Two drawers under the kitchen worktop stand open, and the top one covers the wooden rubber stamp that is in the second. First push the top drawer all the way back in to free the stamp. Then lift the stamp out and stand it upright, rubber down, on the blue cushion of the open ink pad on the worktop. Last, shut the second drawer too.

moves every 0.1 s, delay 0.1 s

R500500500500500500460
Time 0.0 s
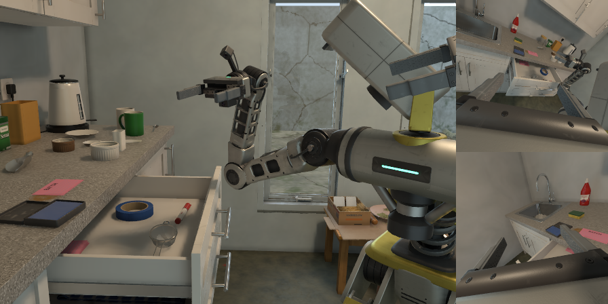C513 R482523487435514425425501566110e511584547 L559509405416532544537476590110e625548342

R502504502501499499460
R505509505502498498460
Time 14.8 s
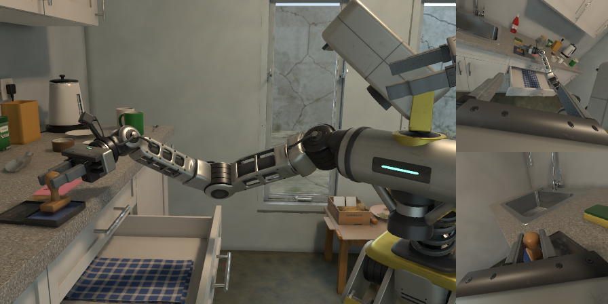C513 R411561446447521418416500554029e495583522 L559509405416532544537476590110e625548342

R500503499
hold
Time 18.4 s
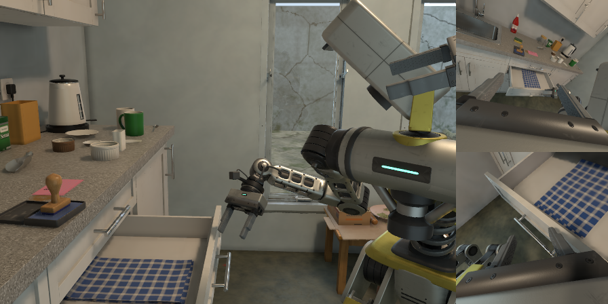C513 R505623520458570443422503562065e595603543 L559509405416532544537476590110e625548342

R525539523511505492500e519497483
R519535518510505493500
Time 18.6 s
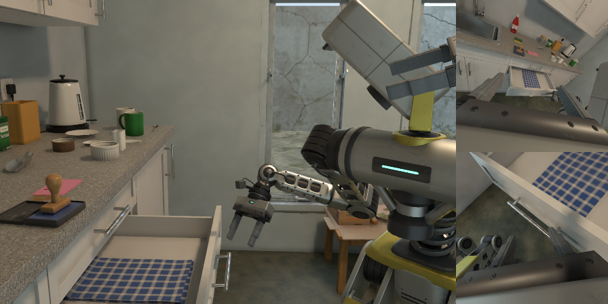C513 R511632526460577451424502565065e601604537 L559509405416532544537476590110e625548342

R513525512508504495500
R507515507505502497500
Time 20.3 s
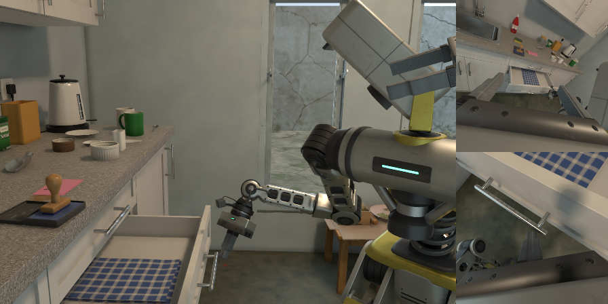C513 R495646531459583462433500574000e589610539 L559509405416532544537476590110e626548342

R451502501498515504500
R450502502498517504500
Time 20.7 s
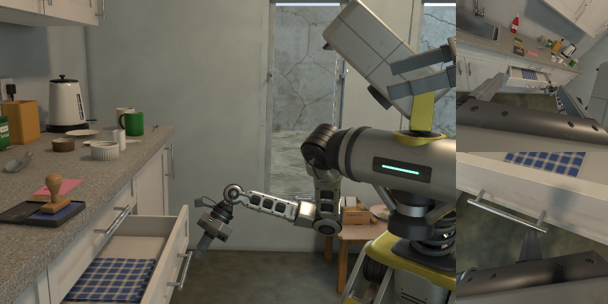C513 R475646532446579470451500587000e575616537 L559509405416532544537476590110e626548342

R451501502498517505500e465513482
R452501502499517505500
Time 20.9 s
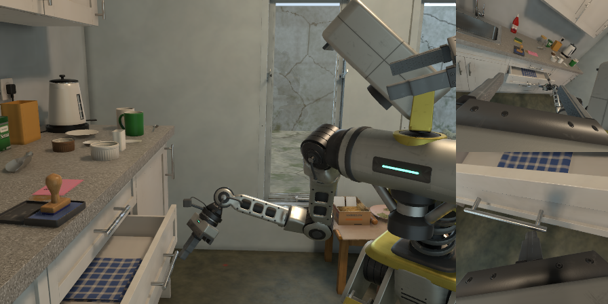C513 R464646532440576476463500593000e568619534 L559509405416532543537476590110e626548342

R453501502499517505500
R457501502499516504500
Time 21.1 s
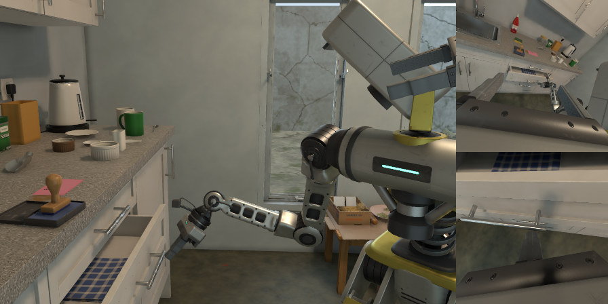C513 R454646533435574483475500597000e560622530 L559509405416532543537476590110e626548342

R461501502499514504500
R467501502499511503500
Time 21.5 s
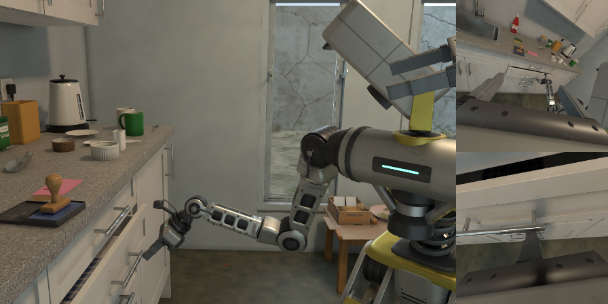C513 R438646533429571495493500600000e547623524 L559509405416532543537476590110e626548342

R482500500
R486499500
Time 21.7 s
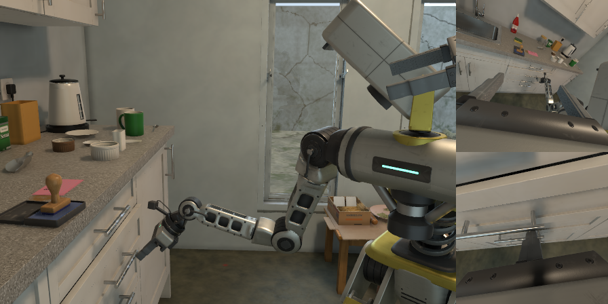C513 R434647534428570498497500600000e543623522 L559509405416532543537476590110e626548342

R490499500
R494500500
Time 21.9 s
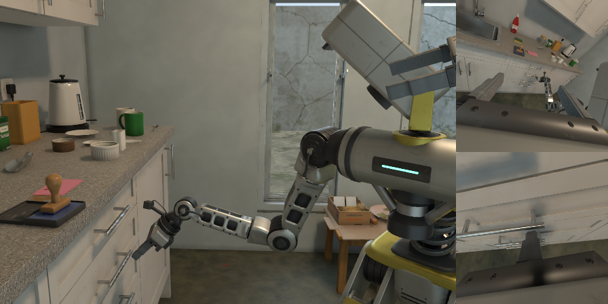C513 R431646534428570498497500600000e540622522 L559509405416532543537476590110e626548342

R496501500
hold
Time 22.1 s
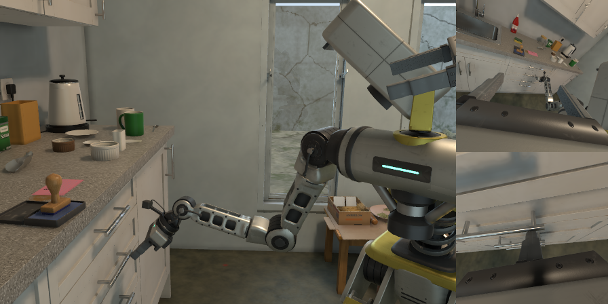C513 R431646534429570498497500600000e539622522 L559509405416532544537476590110e626548342

hold
R502500500500500501540
R509499499500500501540
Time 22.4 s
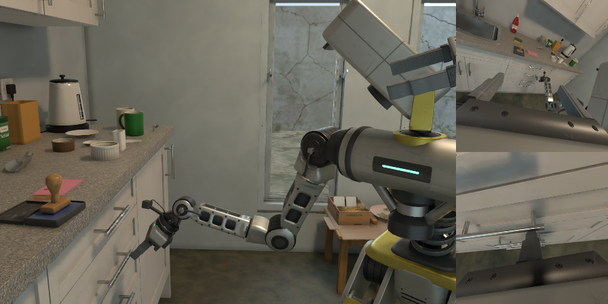C513 R431646534429570498497500600000e539622522 L559509405416532544537476590110e626548342

R523498499500500499540e519507496
R535495498500500497540
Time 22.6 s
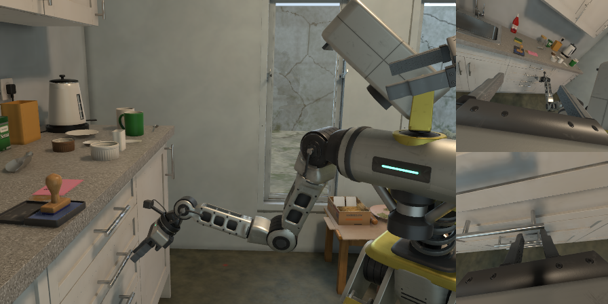C513 R432646534428569498497500600040e541622522 L559509405416532544537476590110e626548342

R542492498500500495540
R544489498500500493530
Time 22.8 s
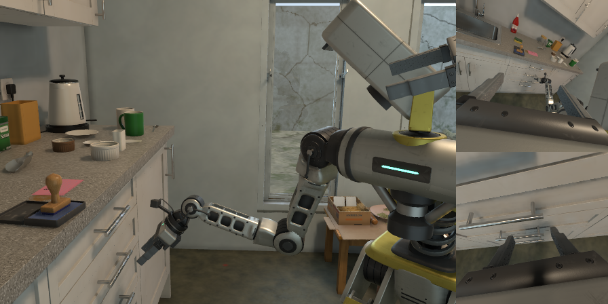C513 R439645533429571498497500600080e546624521 L559509405416532544537476590110e625548342

R544488498500500491500
R541488498500500491500
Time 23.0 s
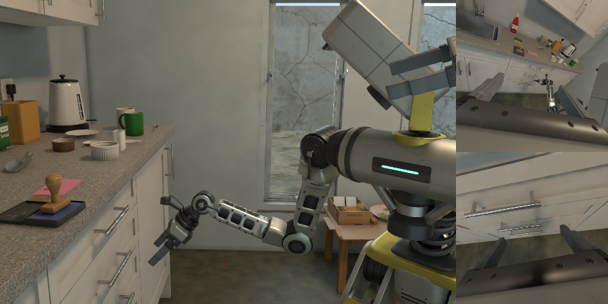C513 R448643533433574498497500600110e553625522 L559509405416532544537476590110e625548342

R532491499500500493500
R521495499500500495500
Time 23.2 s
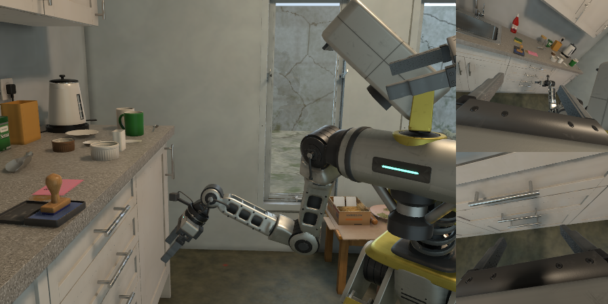C513 R457640532438578498497500600110e557625523 L559509405416532544537476590110e625548342

R510498499
hold
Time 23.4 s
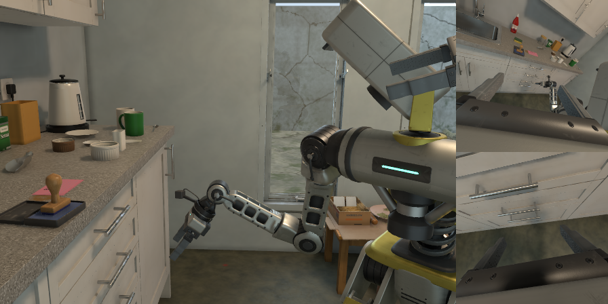C513 R462639532441580498497500600110e560624524 L559509405416532544537476590110e625548342

hold
R500500500
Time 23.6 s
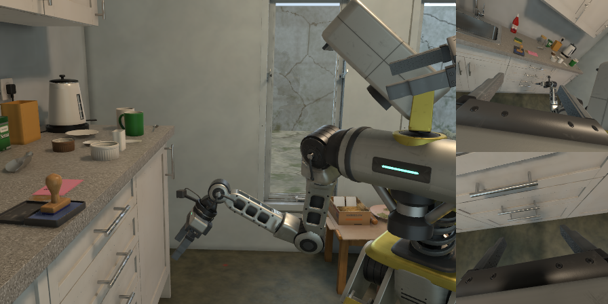C513 R463639532441581498497500600110e560624524 L559509405416532544537476590110e625548342

hold
hold
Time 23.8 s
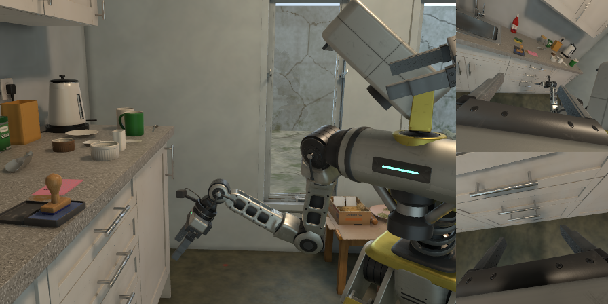C513 R463639532441581498497500600110e560624524 L559509405416532544537476590110e625548342

hold
hold
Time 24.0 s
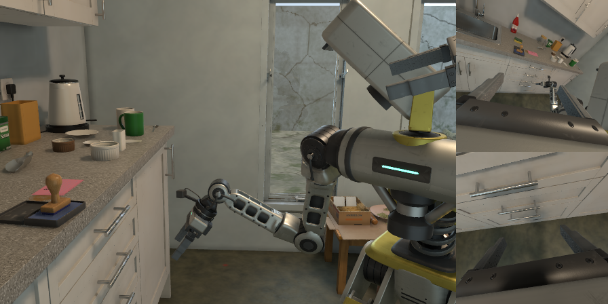C513 R463639532441581498497500600110e560624524 L559509405416532544537476590110e625548342

hold
hold
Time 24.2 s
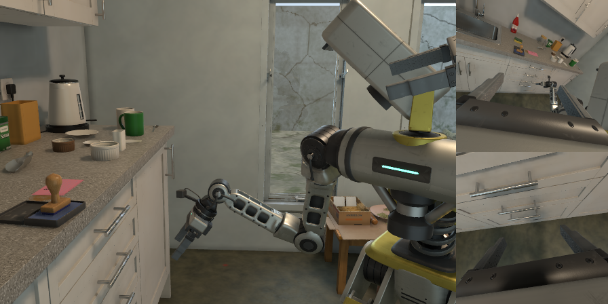C513 R463639532441581498497500600110e560624524 L559509405416532544537476590110e625548342

done
